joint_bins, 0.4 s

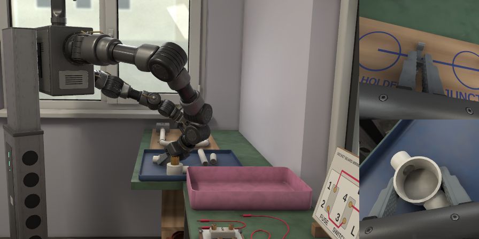R joints 82 72 -132 91 -34 46 -172, 323 -422 22, -18 74 -64, 97 23 -1, 58. L joints 58 -1 -74 39 -14 -16 -117, 773 -39 32, 70 -44 -57, -53 -85 0, 10. Torso joints 746. Base. Camera -471 -1661 437, 56 81 -17, 82 -57 2

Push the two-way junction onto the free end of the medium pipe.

145 139 143 145 119 120 156 112 128 128 128 127 128 128 128 0 128 128 128 128
